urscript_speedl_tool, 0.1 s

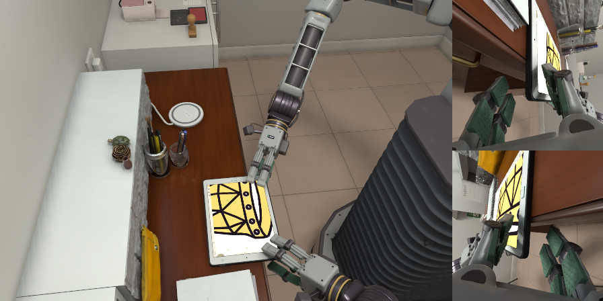R 92 743 518, -34 42 -84, 16 91 39, 53. L 124 745 311, -66 39 64, -28 -92 28, 54. Camera 1480, 1 77 64, 100 -1 0

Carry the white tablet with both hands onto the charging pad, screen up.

speedl(in_tool([-0.010, -0.016, 0.004, 0.56, 0.26, 0.11]), a=5) # right
rq_move(153) # right
speedl(in_tool([-0.010, 0.011, -0.004, -0.44, -0.10, 0.07]), a=5) # left
rq_move(155) # left
